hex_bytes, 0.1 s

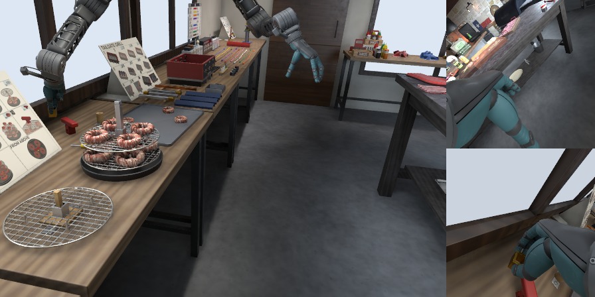R -629 417 1207, -12 99 -4, -32 0 95, 21, tips 15 28 124, 23 64 125, 6 65 125, -10 40 59. L 319 266 1280, 0 100 0, -86 0 52, 96, tips 15 12 123, 21 -106 124, 4 -106 125, -13 -107 122. Base. Camera 1368, 2 42 91, 100 -5 0

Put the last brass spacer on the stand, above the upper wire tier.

7CE7867BD8147F8722EFE800800800800800800800800800800800800800800800800800800000800800800800800800800800800800800800800800800
